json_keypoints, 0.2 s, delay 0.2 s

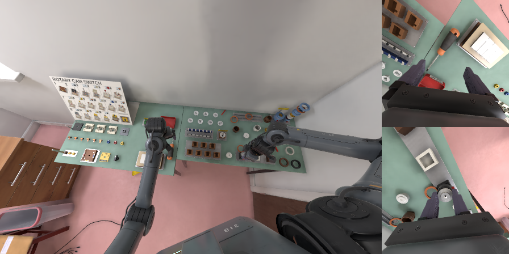R 241 -369 67, 0 0 -100, -72 70 0, 35. L 461 46 126, 0 0 -100, 0 100 0, 94. Base. Camera 215 -19 821, 37 -13 -92, -33 -94 0
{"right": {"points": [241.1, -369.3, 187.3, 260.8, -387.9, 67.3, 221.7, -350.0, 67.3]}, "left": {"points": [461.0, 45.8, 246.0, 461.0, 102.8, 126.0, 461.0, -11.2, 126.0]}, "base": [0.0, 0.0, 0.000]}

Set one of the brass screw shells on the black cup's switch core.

{"right": {"points": [241.1, -369.9, 187.2, 264.9, -392.5, 67.2, 217.9, -346.9, 67.2]}, "left": {"points": [461.1, 45.7, 246.0, 461.1, 102.7, 126.0, 461.1, -11.3, 126.0]}, "base": [0.0, -0.1, 0.000]}
